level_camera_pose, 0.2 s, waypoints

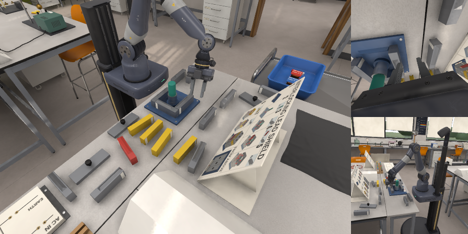R 84 557 688, -16 92 -36, 90 -2 -44, 40. Base. Camera 644, -2 72 70, 100 3 0
R521639422484592464590498456040 B500500500

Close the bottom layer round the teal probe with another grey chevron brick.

R536639425495592461596494474040
